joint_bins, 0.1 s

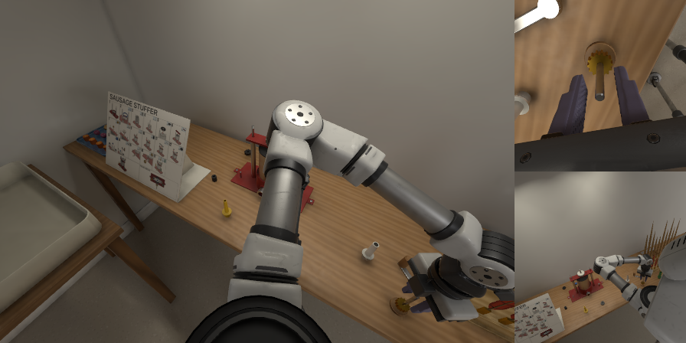R joints 4 105 99 128 83 74 -40, 390 -352 74, 0 -1 -100, -100 -1 0, 28. Torso joints 602. Base. Camera 251 1 617, 71 1 -70, 1 -100 0

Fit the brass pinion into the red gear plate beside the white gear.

128 128 128 128 128 128 128 1 128 128 128 128
